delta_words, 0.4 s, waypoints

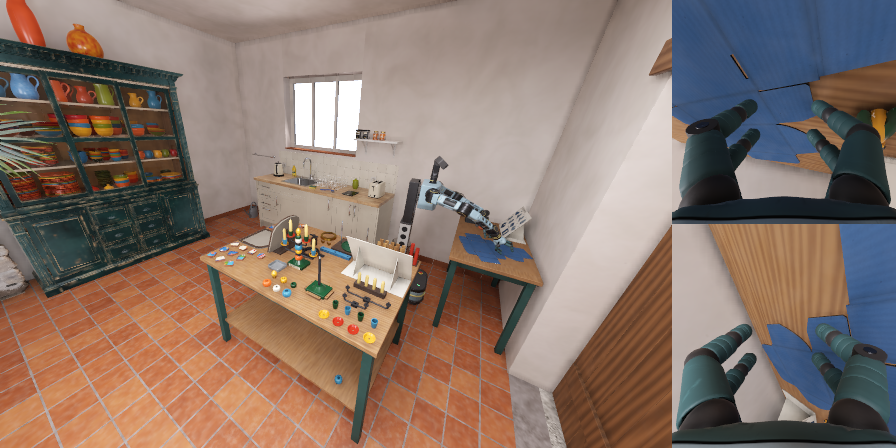R 1435 868 1590, 65 73 -20, -54 64 55, 66, tips 19 -41 131, 19 41 131, -19 41 131, -19 -41 131. L 1508 905 1931, 19 90 -38, 58 21 78, 56, tips 19 36 131, 19 -36 131, -19 -36 131, -19 35 131. Base. Camera 958, 2 40 92, 100 -5 0

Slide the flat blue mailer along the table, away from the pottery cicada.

R right 4 down 21 near 5 tipnear 1 ccw 1 tipright 1 open 1t500500500i500500500m500500500r500500500 L right 0 tipaway 0 open 1t500499499i500499500m500500500r500500500 B500500500
